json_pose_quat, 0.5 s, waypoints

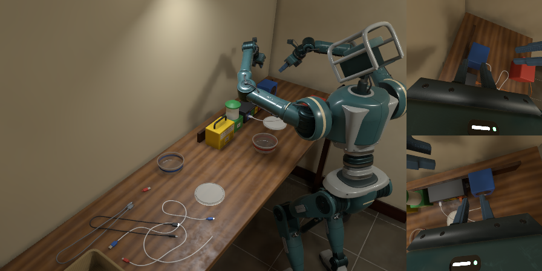R 608 -20 262, 51 30 -81, 50 -87 0, 26. L 668 106 281, 42 -55 -72, -80 -60 0, 28. Base. Camera -898 1076 1087, 75 -31 -58, -38 -93 0
{"right": {"position": [0.608, -0.020, 0.262], "rotation": [0.081, -0.919, -0.247, -0.298], "gripper": 0.026}, "left": {"position": [0.668, 0.106, 0.281], "rotation": [0.168, 0.831, -0.412, 0.333], "gripper": 0.028}, "base": [0.000, 0.000, 0.000]}

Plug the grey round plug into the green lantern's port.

{"right": {"position": [0.607, -0.020, 0.262]}, "left": {"position": [0.667, 0.106, 0.281]}, "base": [-0.028, 0.046, 0.010]}
